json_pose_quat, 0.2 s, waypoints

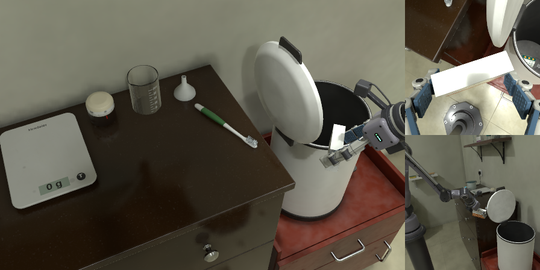R 436 -29 476, 45 39 -81, 45 -88 -17, 88. Camera 13 454 1187, 61 -26 -75, -41 -91 -1
{"arm": {"position": [0.436, -0.029, 0.476], "rotation": [0.150, -0.930, -0.198, -0.272], "gripper": 0.088}}

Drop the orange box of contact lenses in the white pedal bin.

{"arm": {"position": [0.456, -0.078, 0.463], "rotation": [0.145, -0.938, -0.167, -0.266], "gripper": 0.080}}
